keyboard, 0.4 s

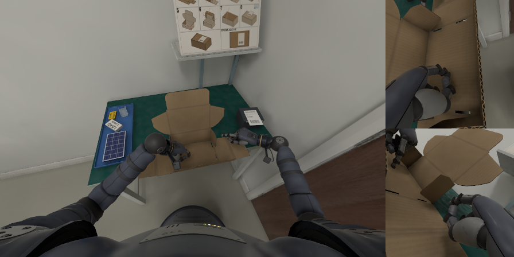R 213 605 386, -50 82 27, -72 -57 39, 0, tips 33 78 94, 29 110 121, 5 40 64, -10 38 59, -22 37 55. L -76 593 265, -18 97 -13, -72 -22 -65, 0, tips 32 -78 94, 29 -112 120, 6 -40 64, -10 -38 58, -22 -37 55. Base. Head 0 52. Camera 1369, 0 79 62, 100 0 0

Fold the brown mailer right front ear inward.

R> d21 f1 s39 k2 e1 l1 L> index -1 3 1
